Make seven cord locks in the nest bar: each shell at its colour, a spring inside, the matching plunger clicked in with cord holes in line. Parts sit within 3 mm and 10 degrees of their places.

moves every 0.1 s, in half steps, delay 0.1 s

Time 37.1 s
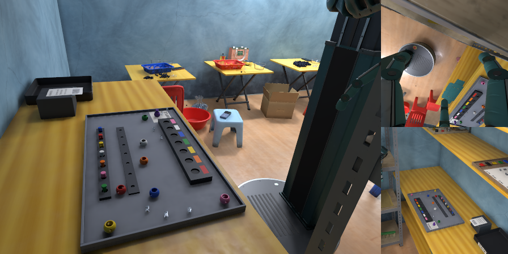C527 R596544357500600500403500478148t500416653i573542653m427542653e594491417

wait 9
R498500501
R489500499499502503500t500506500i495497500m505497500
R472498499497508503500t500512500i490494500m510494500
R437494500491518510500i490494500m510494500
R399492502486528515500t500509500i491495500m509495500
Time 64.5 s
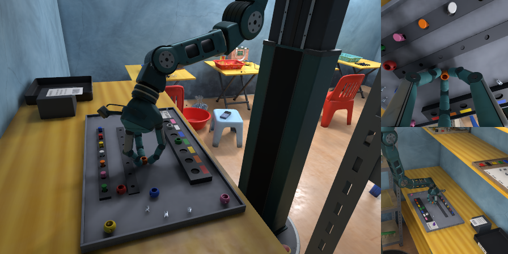C527 R474591382500600500555500583018t500483653i515508653m485509653e535511432

Rt500514494i486492491m517490490
R500498500m516491491
R500492500t500512495
R500484500
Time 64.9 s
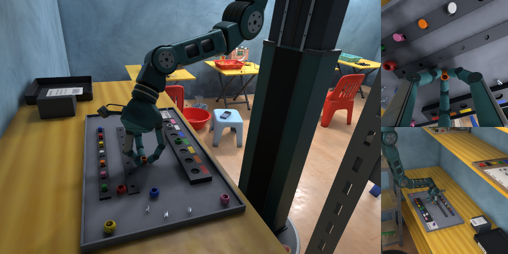C527 R474590382500600500555500583015t500485652i514508652m486508652e535511432

R504478501500496500500
R513476500500486500500
R523480501500474500500
R538488500500454500500
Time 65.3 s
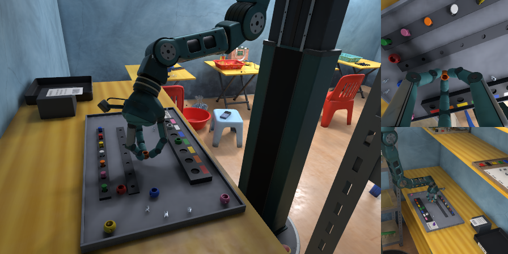C527 R477585382500600500546500589015t500485652i514508652m486508652e538511434

R553496501500436500500
R566500501501420497500t500512494i486492492m516490491
R572500501499412498500t500514493i484491491m518489490
R572500501499412498500t500515492i482490489m520488488
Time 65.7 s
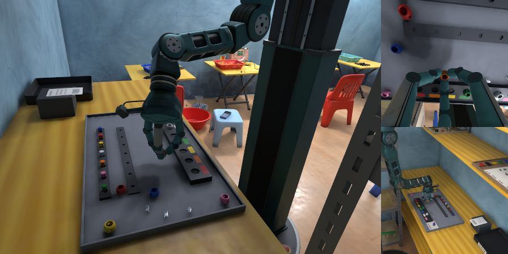C527 R490585383500600500492500600015t500485652i514508652m486508652e542512437

R566500501500420500500t500516491i481489488m521488487
R551500502500436500500
R538500500499452498500
R521500499501472497500t500513494i484491491m518489490
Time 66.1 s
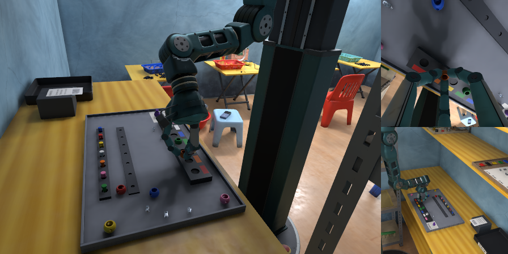C527 R502585383499600500446500584014t500485652i514508652m486508652e544512437

R509500501501488497500t500510495i487493493m515491492
R503500501
R500500500500498500500t500511495
hold
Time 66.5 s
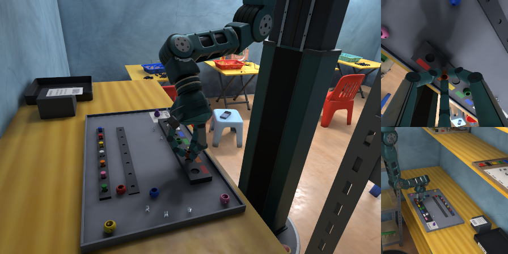C527 R503585383500600500441500581015t500485652i514508652m486508653e543512437

hold
hold
R500500500
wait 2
R500502500
R500504500
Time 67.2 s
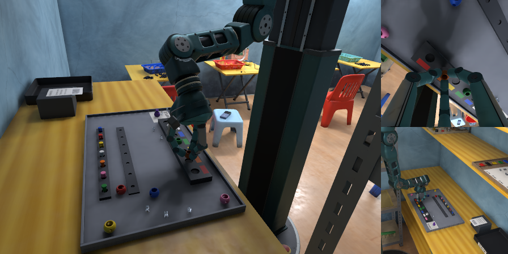C527 R503585383500600500441500581015t500485652i514508652m486508653e543512437

R500508500
R500514500
R500514500
R499508498t500509496i490495495m511493494
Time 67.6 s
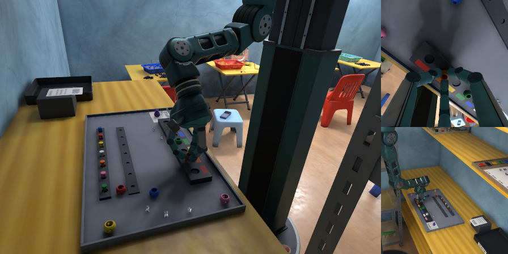C527 R503587383500600500441500581015t500485652i514508652m486508653e543512436

Rt500503499i497498499m504497498
R500500500t500499500i501500500m499500500
Rt500499500m499501500
Rt500498500i501501500m499501500
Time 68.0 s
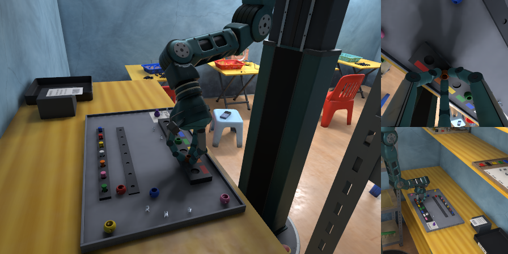C527 R503588383500600500441500581018t500483653i515509652m484509653e543512436

Rt500498500i502501500m498501500
Rt500497499i503502499m497502499
hold
Rt500498500i501501500
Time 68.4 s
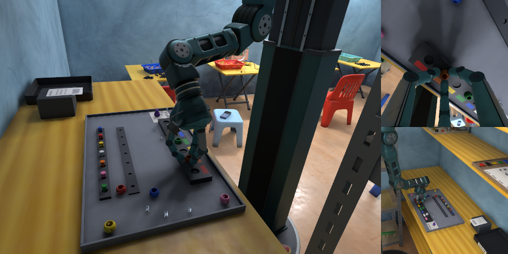C527 R503588383500600500441500581024t500480652i517510652m482510652e543512436

hold
Ri500500501
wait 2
R500494500t500497500i503502500m498501500
R499486498500502500500
R495480491500506500500
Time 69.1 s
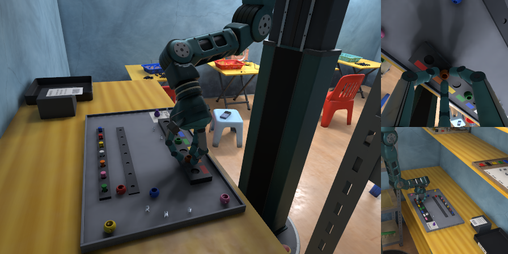C527 R503587383500600500441500581028t500478653i519511652m480511652e543512436

R489478480500512500500
R473486458500526500500
R459494436500540500500
R449500416500552500500
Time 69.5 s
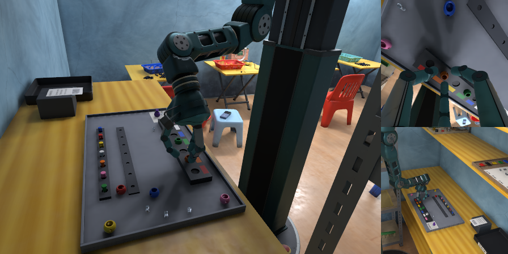C527 R499583376500600500453500588031t500476653i521512652m479512652e539511432

R443500407500558500500
R448504414498552501500
R458506432498542501500
R475508458499526503500
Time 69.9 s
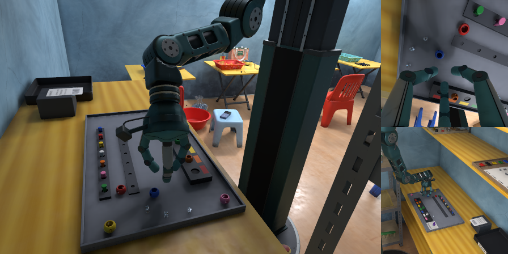C527 R488584358501600500490500600031t500476653i521512652m479512652e529506419

R487506481499512503500
hold
R500500500500502500500
hold
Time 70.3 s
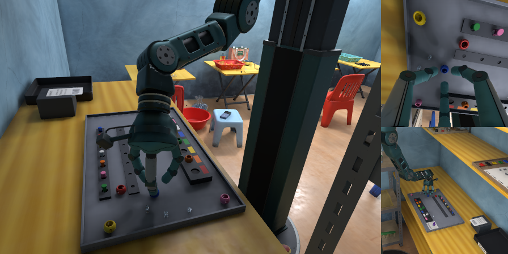C527 R485585354500600500499500600031t500476653i521512652m479512652e527505417

R500500500
hold
hold
hold
R497504499500494500500
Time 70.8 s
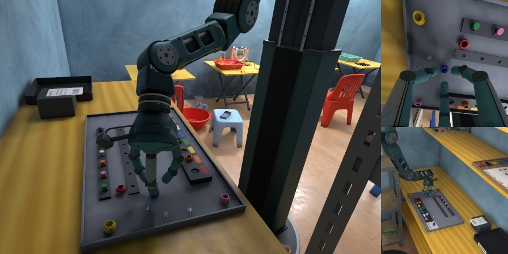C527 R485585354500600500500500600031t500476653i521512652m479512652e527505417

R497510497498488501500
R497520497500486500500
R497526499500488500500t500503500i498499500m502499500
R497520499500492500500t500505500i496498500m504498500
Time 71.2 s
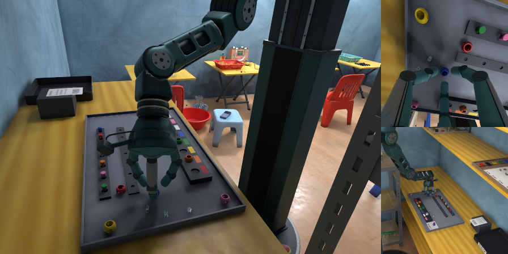C527 R485589353500600500491500600031t500476653i521512652m479512652e524503414

R498514501t500505500
R500506500t500505500i496498500m504498500
Rt500505500i496497500m504498500
Rt500505500i496497500m504498500
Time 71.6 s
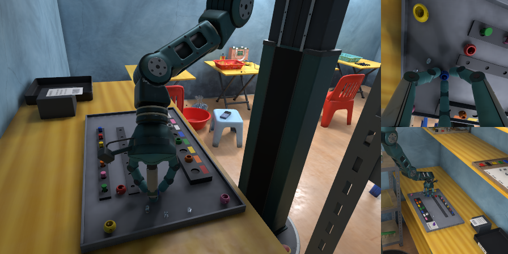C527 R485591353500600500489500599020t500483653i516509653m484509652e523502413

R500500500t500506500i496497500m504498500
Rt500503498i497498498m504498498
Rt500509495i489494494m511493494
Rt500514491i482490488m519489488
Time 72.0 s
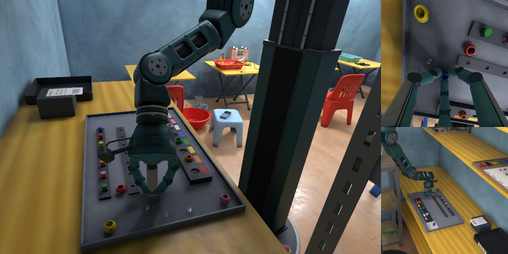C527 R485591353500600500489500599016t500485653i515508652m485509653e523502413

R500498500t500516491i480489487m520488487
R500494500i481489488
R500486500t500512494i484491491m517490490
R501476504t500510495i487493493m514492492
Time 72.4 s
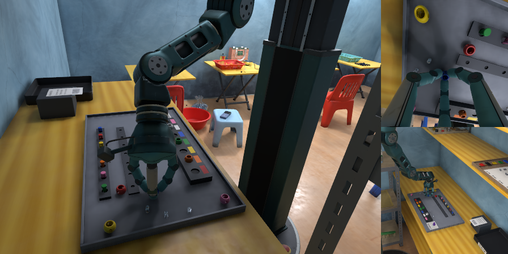C527 R485589353500600500489500599014t500486652i514508652m486508652e524502414

R503470514500504500500
R503470527500508500500
R506476549500512500500t500511495i486492492m515491491
R508484569500516500500t500510495i487493493m514492492
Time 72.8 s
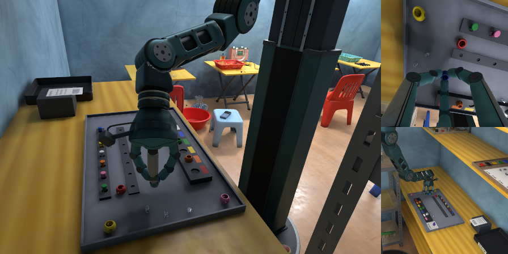C527 R485583359500600500495500600015t500486652i514508652m485508652e529507421

R511492589500522500500t500511495i486492492m515491491
R510498600500526500500t500513494i484491491m517490490
R511500608502528499500t500514493i482490490m519489489
R512500610502528499500t500515492i481490488m520489487
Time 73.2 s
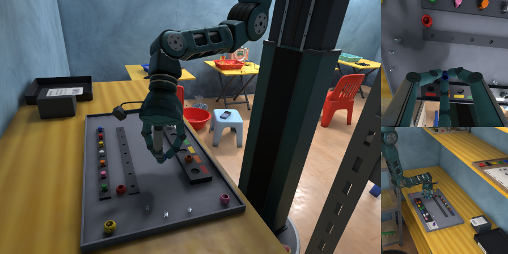C527 R488582380500600500513500599014t500486652i514508652m486508652e542512436

R512502610502528499500
R513502607500528500500m520489488
R511502602501526502500
R511504589503522501500
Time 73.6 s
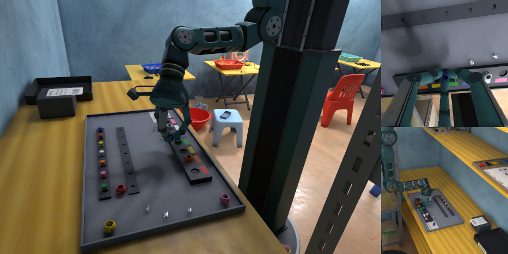C527 R490582403500600499533501594014t500486652i514508651m486508652e556513445

R508510569502518499500
R504514549502514499500
R501512529i489494494m511494493
R500508513502502499500
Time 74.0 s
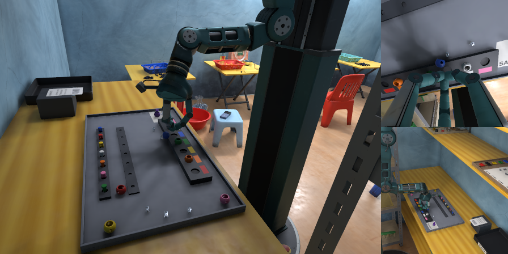C527 R491584415500600499543500590000t500493649i506504647m494504648e562513446

Rt500497504i504502505m496502505
hold
R500500500t500499503i502501504m498501504
Rt500503501i498499501m502499501
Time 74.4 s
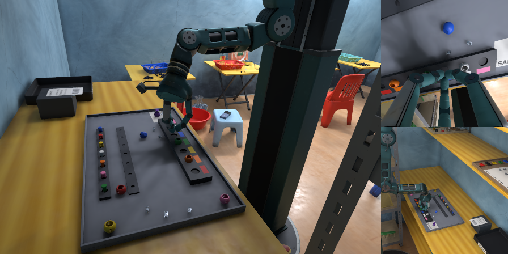C527 R491585415500600500543500590005t500490652i509505652m490506652e561513446

Rt500505500i496498500m504498500
Rt500505500i496497500m505497500
Rt500501499i499499499m502499499
Rt500505498i494497497m506497497
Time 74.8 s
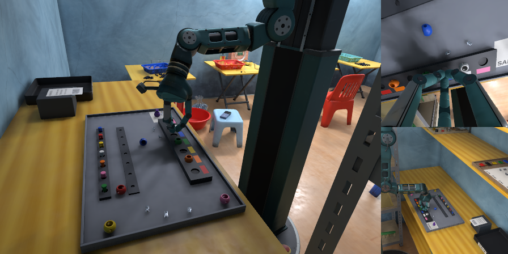C527 R491585415500600500543500590000t500493654i508504653m492504654e561513446

Rt500506497m506496496
hold
Ri494497497
hold
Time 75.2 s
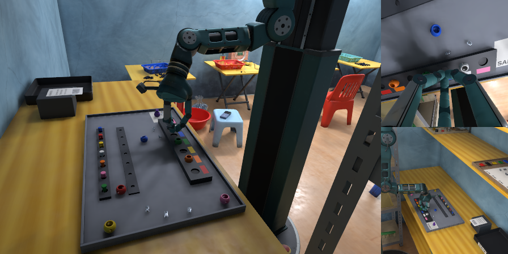C527 R491585415500600500543500590000t500493653i507504653m493504653e561513446

hold
hold
hold
R493500498500498500500t500505498i495497498
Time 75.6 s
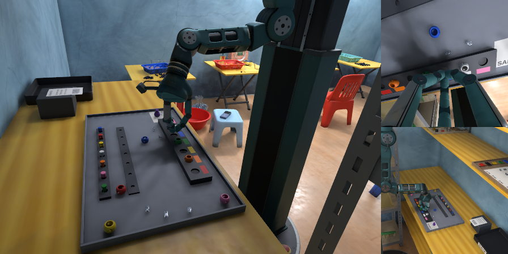C527 R491585415500600500543500590000t500493653i507504653m493504653e561513446

R481498494500496500500t500498499i501501499m499500499
R456498487500490500500t500488500i509505500m491505500
R432500481500484500500t500483500i514508500m486508500
R420500476500482500500t500486500i512507500m488507500
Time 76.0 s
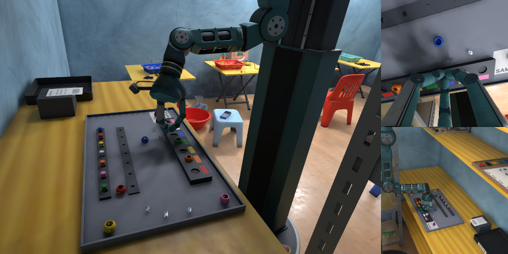C527 R483585413500600500536500593015t500483653i513508652m487508652e552513444

R422500476500482500500
R446502484500486500500
R472502492
R492500496
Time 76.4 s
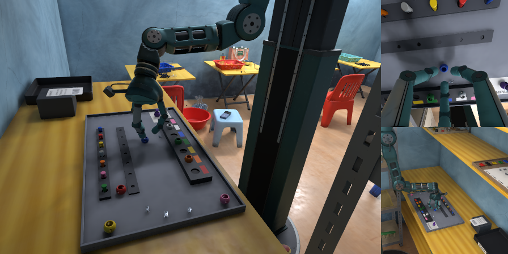C527 R471585409501600500527499596031t500476653i521512652m480512652e538512440

hold
R500500500
R498500501500498500500
R498500501
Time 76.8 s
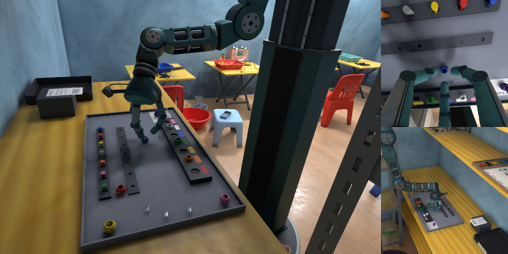C527 R471585409500600500527500596031t500476653i521512652m479512652e537512440

hold
hold
R502500499500490500500
R500500500500476500500
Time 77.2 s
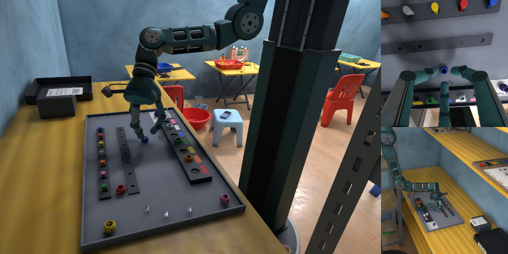C527 R471585409500600500524499597031t500476653i521512652m479512652e537512440

R498500501498458501500
R500500500500444500500
R499500498500436500500
R497500499500434500500
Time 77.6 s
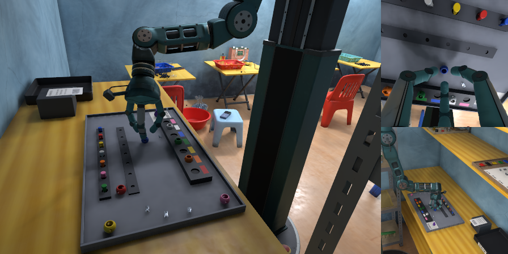C527 R471585409500600500485500599031t500476653i521512652m479512652e530510439

R498500501500434500500
R500498500500434500500
R499500498499434498500
R497500499499436498500
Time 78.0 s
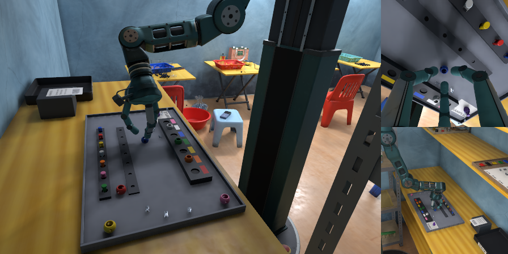C527 R470585409500600500440500580031t500476653i521512652m479512652e521507437

R497506499502450499500
R500514500502468499500
R500520500500484500500
R500522500t500503500i498499500m502499500
